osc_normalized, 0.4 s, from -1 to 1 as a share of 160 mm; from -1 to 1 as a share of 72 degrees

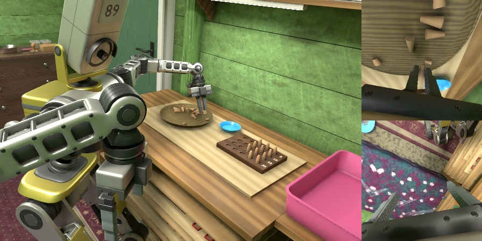R 318 -347 254, 0 0 -100, 0 100 0, 110. L 327 589 71, 30 -28 -91, 82 57 9, 15. Base. Camera 487 -716 636, -18 88 -43, 97 23 6

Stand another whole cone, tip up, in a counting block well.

[0.000, 0.000, 0.000, 0.000, 0.000, 0.000, -1.00, 0.252, -0.341, 0.052, 0.069, -0.240, -0.411, 0.80, 0.000, 0.000, 0.000]
